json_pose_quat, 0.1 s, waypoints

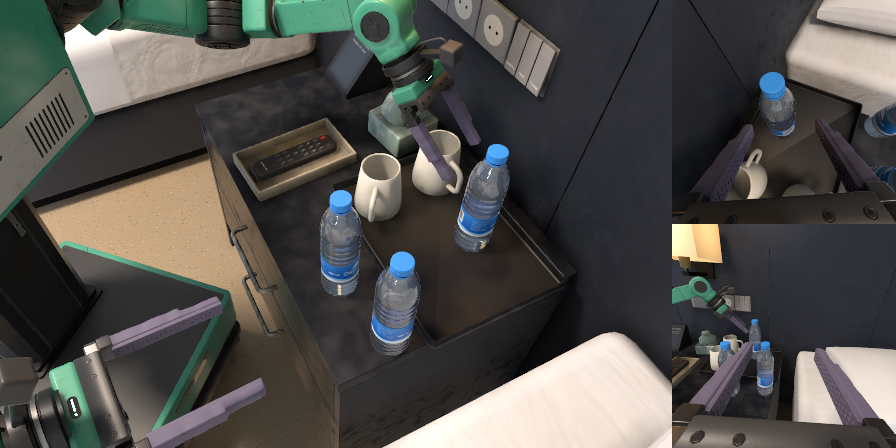R 472 -157 329, 64 76 -10, 76 -65 -3, 80. L 615 298 192, 63 -18 -76, -27 -96 0, 80. Camera 633 -335 789, -20 59 -79, 95 32 0
{"right": {"position": [0.472, -0.157, 0.329], "rotation": [0.291, -0.676, -0.302, -0.606], "gripper": 0.080}, "left": {"position": [0.615, 0.298, 0.192], "rotation": [0.048, 0.928, -0.129, 0.346], "gripper": 0.080}}

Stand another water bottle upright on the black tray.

{"left": {"position": [0.548, 0.272, 0.215], "rotation": [0.063, 0.921, -0.171, 0.343]}}
